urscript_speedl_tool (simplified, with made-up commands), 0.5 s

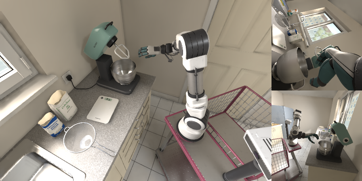R 33 549 846, -67 62 41, -74 -53 -41, 52, tips 15 14 124, 21 81 125, 4 81 125, -12 81 122. Camera 809, -3 74 67, 100 4 0

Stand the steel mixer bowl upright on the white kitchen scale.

speedl(in_tool([0.063, 0.007, 0.132, 0.00, 0.00, 0.00]), a=5)
rq_move(163)
set_thumb([0.001, 0.022, -0.001])
set_index([0.000, -0.016, 0.000])
set_middle([0.000, -0.009, 0.000])
set_ring([0.000, -0.009, 0.000])
